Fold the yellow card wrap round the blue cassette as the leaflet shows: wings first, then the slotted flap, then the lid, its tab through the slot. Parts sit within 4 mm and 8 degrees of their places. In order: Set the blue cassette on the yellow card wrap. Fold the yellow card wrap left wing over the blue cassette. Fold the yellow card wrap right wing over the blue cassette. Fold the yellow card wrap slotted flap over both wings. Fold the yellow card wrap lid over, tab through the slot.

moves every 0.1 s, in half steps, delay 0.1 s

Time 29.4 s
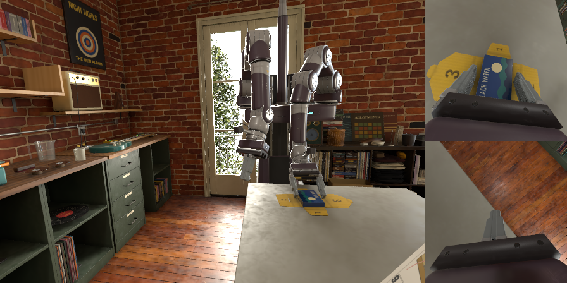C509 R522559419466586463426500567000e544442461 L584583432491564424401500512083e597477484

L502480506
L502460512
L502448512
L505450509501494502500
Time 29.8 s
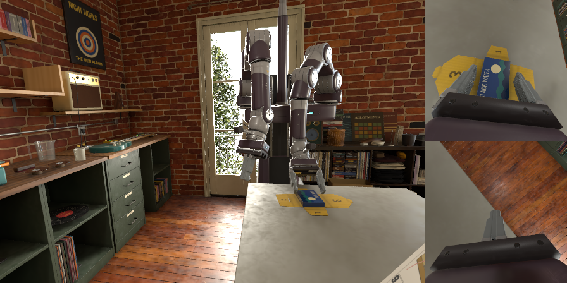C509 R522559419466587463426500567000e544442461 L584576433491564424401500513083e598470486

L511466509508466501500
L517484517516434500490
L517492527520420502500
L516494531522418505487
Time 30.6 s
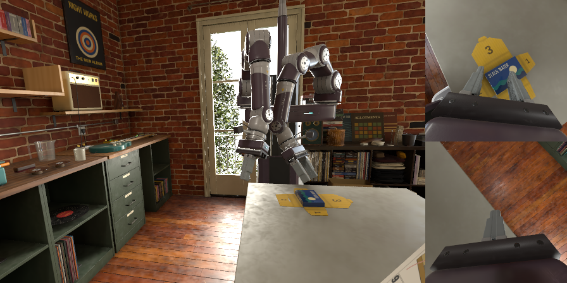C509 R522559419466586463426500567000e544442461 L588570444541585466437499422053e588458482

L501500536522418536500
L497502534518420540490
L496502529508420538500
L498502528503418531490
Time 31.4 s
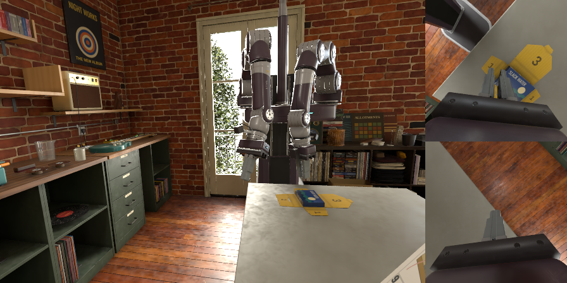C509 R524560420469589468427499569000e545442460 L587572455511599506552499415013e599450473

R568512513523514475500 L500506516497438505500
R570512512518514477500 L503504513501454502500
R566514513516512479500 L502504512503464500500
R564514514515512480500 L503504510502466499500
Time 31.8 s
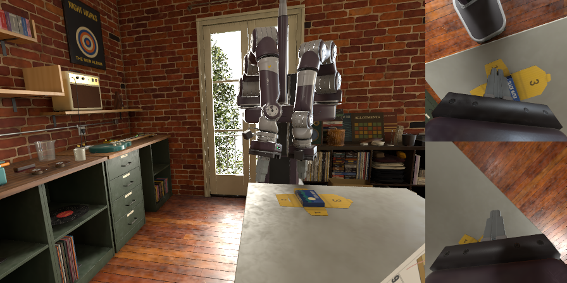C509 R538563422482597485435500576000e549442457 L587574458506600508581500441002e599451473

R570514515516514479500 L502504512502464499495
R578516515518516475500 L502504512500462500500
R587518516518516472500 L501504510500462500500
R591520515518518469500 L501504510498462501500
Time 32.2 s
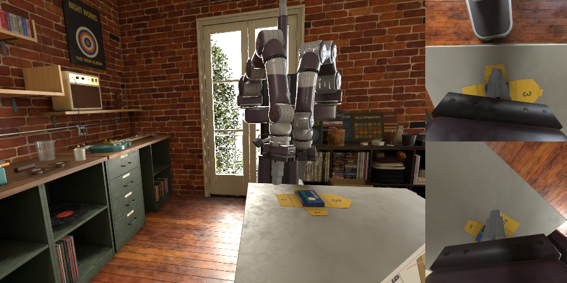C509 R554567425497600498444500583000e554446455 L587575460504599510594499466000e600451472

R605526516522522461500 L502504509497464503500
R612528516522522455500 L501502507494470502500
R596522511518518462500 L501500504496482501500
R565514509511514473500
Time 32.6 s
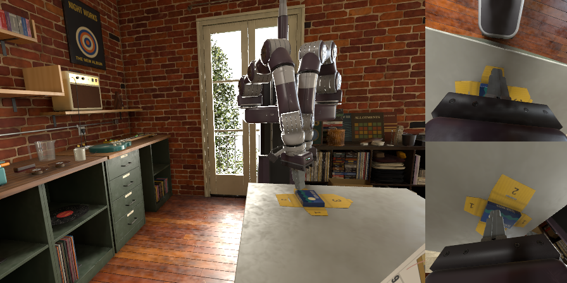C509 R576573428524596512458500591000e558455453 L587576461501600507599500488000e600451473

R534506506504508483500
hold
R501498504500500497500
R500498503
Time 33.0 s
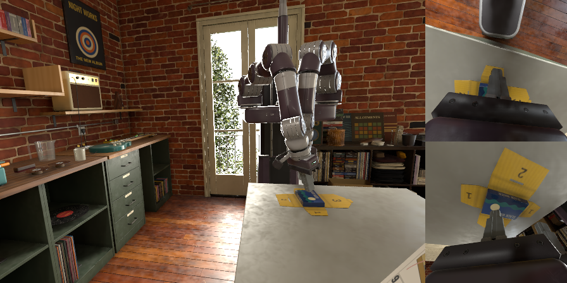C509 R580574428531594513461500592000e558457452 L587576461501600507599500488000e600451473

R500502503 L501502507
R493518504 L502516522
R487530506 L501530533
R491526505 L500536528
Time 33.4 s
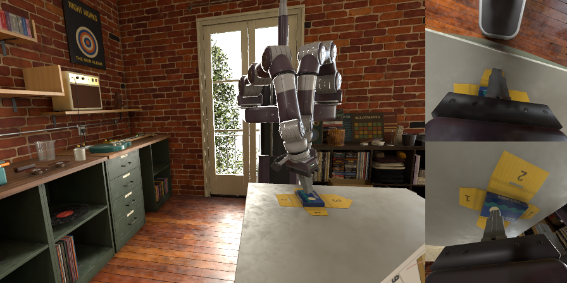C509 R578577429532594513461500592000e557460452 L587579465501600507599500488000e598454474

R498520504 L500534516
R501518502 L502526509
R501516502 L503518503
L500512500
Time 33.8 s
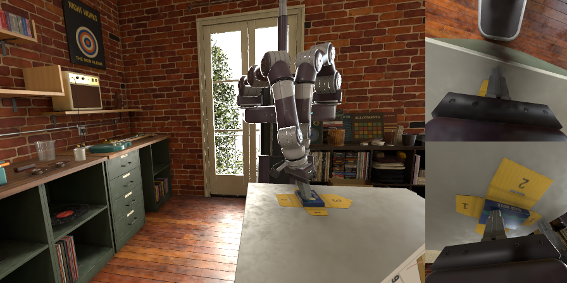C509 R578581429532594513461501592000e557464451 L587586467501600507599500488000e597460474

L502510499
hold
hold
L502504493
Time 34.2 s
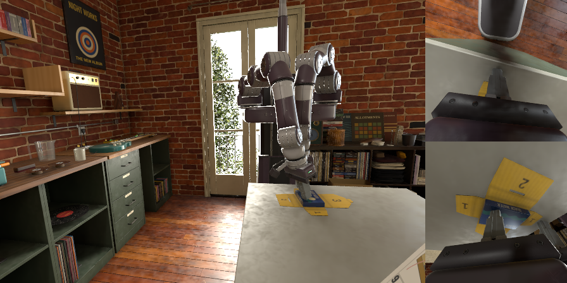C509 R578581429532594513461501592000e557464451 L587586467501600507599500488000e597461474

L501504489
L500504484
L500504484
L501496489
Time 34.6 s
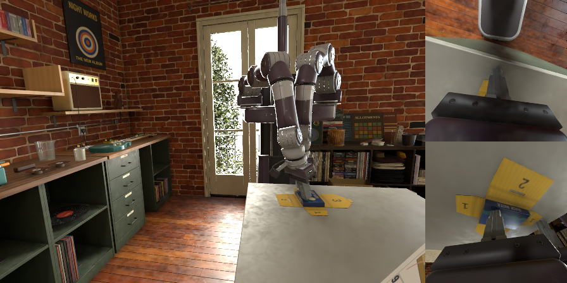C509 R578581429532594512461501592000e557464451 L587586465501600507599500488000e597461473

L503490497
L503490503
L502496509
L502504509
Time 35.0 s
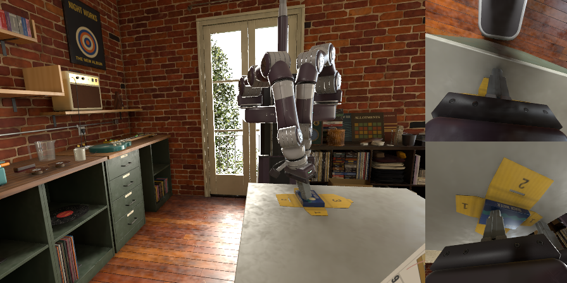C509 R578581429532594513461501592000e557464451 L587585465501600507599500488000e597460473

L500508503
L500506494
L499500490
L499496493
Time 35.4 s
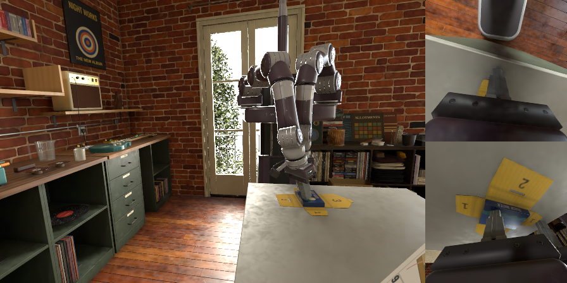C509 R578581429532594513461501592000e557464451 L587586465501600507599500488000e597461473

L499490496
L498486494
L499486493497500500500
L499486490488500502500
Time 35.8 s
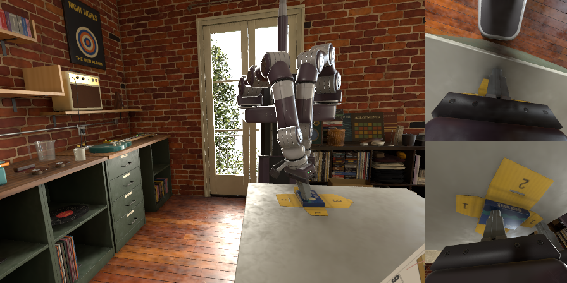C509 R578581429532594513461501592000e557464451 L588584464501600507599499488000e598459473

R501508504e502506499 L498486488478500502500e513488534
Re502506499 L497486484473500505500e534498565
Re502508499 L496484480470500504500e552510581
L498488476478500502500e538508552
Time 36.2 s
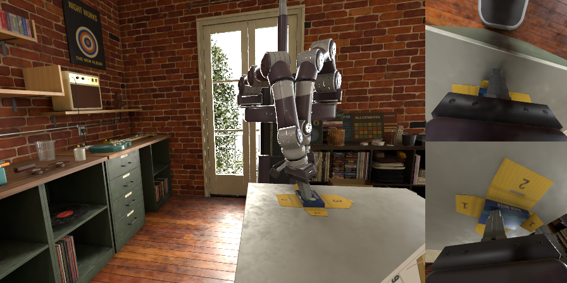C509 R578581428532594512461501592000e557464451 L587582461499599489599500487000e604458484

L496492470
L495500473509498498500
L496506480522500498500
L499514490524500498500
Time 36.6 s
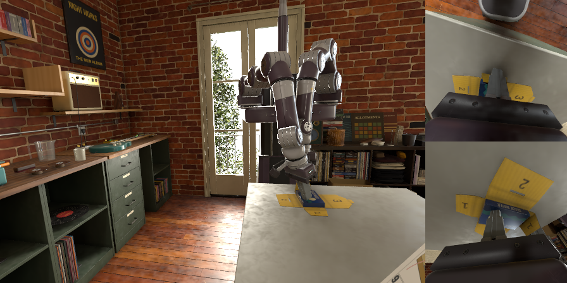C509 R578581428532594512461501592000e557464451 L586581456499600493599500488000e600457476

L500520497523500496500
L500518503516500497500
L501514507506500500500
L502510506
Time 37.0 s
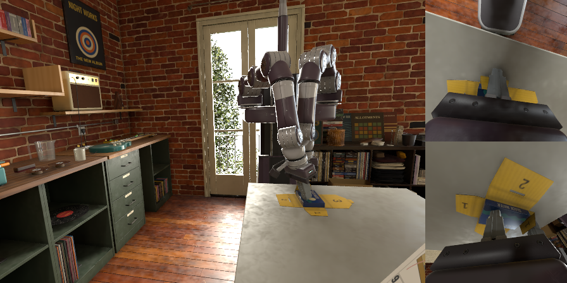C509 R578581428532594512461501592000e557464451 L586585456501600505599499488000e598461469

L501508504
L500504503
hold
hold
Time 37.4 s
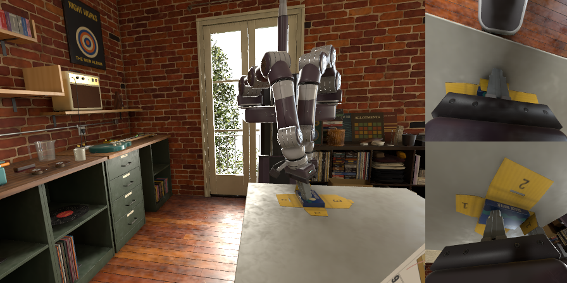C509 R578581428532594512461501592000e557464451 L586587456501600505599500488000e598462469

L500500497500502500500
L500500494501504502500
L500496494503502500500
L502492496504500499500
L500488494
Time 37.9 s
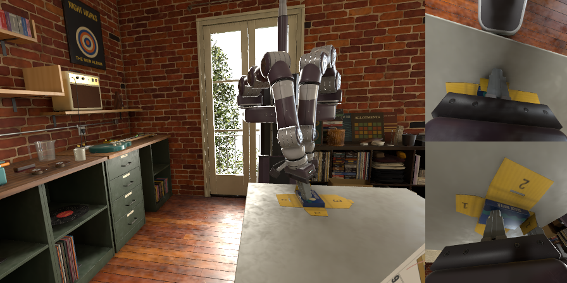C509 R578581428532594512461501592000e557464451 L586586456501600507599500487000e599462468

L499486493
L499488490498500501500
R501508507503500500500 L498490488498500504500
L498494486499500508500
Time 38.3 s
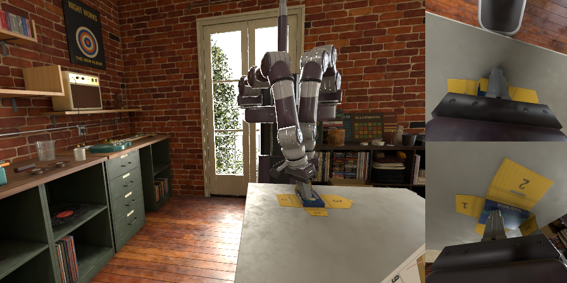C509 R578581428532594512461501592000e557464451 L586584454500600507599501487000e600460468

L497496484501500510500
L498494488500498513500
L500492494499498517500
L503488495499498527500
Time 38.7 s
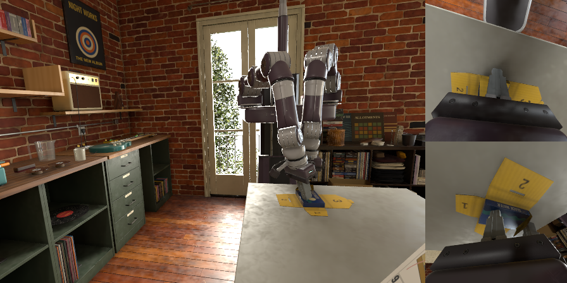C509 R578581428532594513461500592000e557464451 L586583451492599508599509488000e605459467

L505484493498498535500
L507488489499500543500
L508492485499496545500
L507496486509474545500
